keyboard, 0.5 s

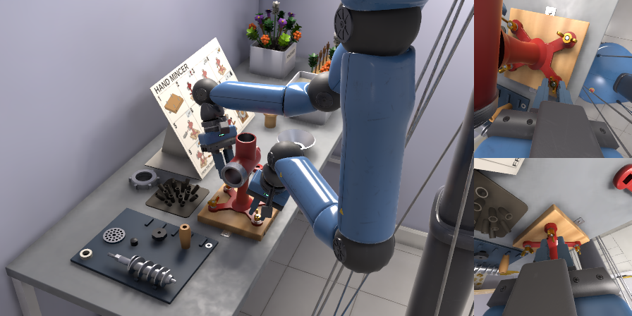R -12 824 1164, 26 89 -38, 85 -3 52, 20. L 67 838 1020, -21 93 31, 89 31 -32, 20. Base. Camera 901, 1 55 83, 100 -1 0

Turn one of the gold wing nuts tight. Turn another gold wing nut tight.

R> k15 q50 j21 L> d1 r11 i11 q48 l16
